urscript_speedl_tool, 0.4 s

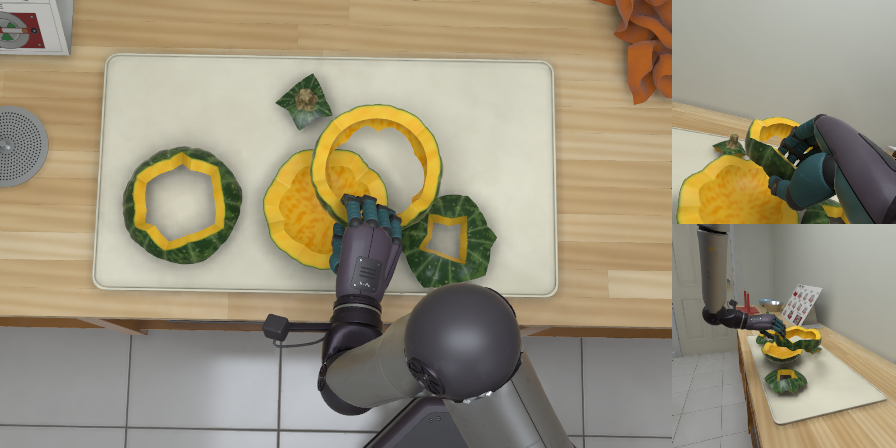R 10 1302 235, -16 78 61, 35 -53 77, 20, tips 16 28 124, 21 67 126, 4 60 125, -12 59 122, -27 74 109. Base. Camera 1425, 0 99 17, 100 0 0

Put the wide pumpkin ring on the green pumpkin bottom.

speedl(in_tool([0.102, -0.052, 0.020, -0.26, -0.40, 0.56]), a=5)
rq_move(242)
set_thumb([0.000, 0.000, 0.000])
set_index([0.000, 0.000, 0.000])
set_middle([0.000, 0.000, 0.000])
set_ring([0.000, 0.000, 0.000])
set_little([0.000, 0.000, 0.000])
set_base([0.000, 0.000, 0.000])
